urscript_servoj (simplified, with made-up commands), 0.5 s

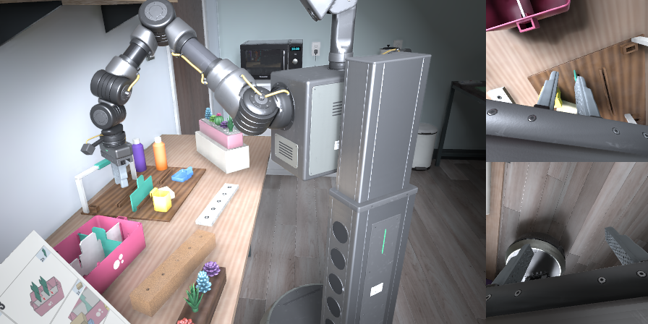R joints 97 53 -110 98 -75 2 134, 505 -417 36, 0 0 -100, 0 -100 0, 110. L joints 131 20 109 118 42 19 58, 288 603 144, 0 1 -100, 95 30 0, 26. Torso joints 632. Camera -721 677 604, 83 -39 -40, -44 -90 -4
right: servoj([1.6977, 0.9323, -1.9200, 1.7106, -1.3160, 0.0406, 2.3410])
right: rq_move(0)
left: servoj([2.2938, 0.3479, 1.9102, 2.0659, 0.7252, 0.3312, 1.0046])
left: rq_move(195)
set_torso([0.632])

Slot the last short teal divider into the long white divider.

right: servoj([1.6986, 0.9328, -1.9195, 1.7129, -1.3167, 0.0406, 2.3428])
left: servoj([2.2945, 0.2130, 2.1121, 2.0417, 0.6528, 0.3559, 1.7993])
